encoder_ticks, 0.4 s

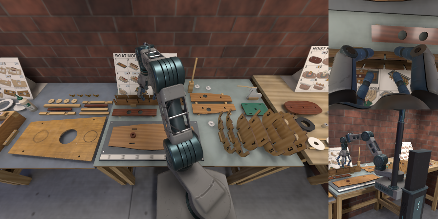R joints -37 16 30 82 0 69 -27, 602 259 84, -1 -1 -100, 67 74 -1, 73, tips 0 -43 158, 48 0 158, 0 49 158, -49 0 158. Torso joints 580. Base. Head 0 52. Camera 16 164 665, 62 0 -78, 0 -100 0
1629,2225,2392,2978,2049,2831,1744,73,0,-43,158,48,0,158,0,49,158,-49,0,158,580,0,0,2048,2048,2634

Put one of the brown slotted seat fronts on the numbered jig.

1627,2224,2423,2953,2044,2818,1781,36,0,-23,158,28,0,158,0,29,158,-29,0,158,580,0,0,2048,2049,2634
